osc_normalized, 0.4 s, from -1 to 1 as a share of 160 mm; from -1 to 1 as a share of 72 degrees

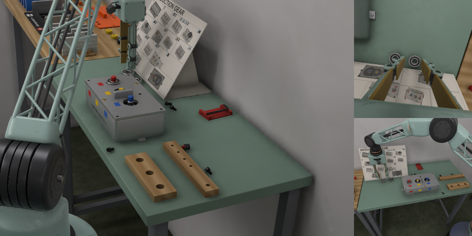R 868 -537 65, -1 1 -100, 100 1 -1, 57. Base. Camera -1006 161 869, 80 -39 -46, -41 -91 5

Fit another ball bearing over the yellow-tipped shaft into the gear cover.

[0.030, -0.020, -0.015, 0.000, 0.000, 0.000, 0.35, 0.000, 0.000, 0.000]
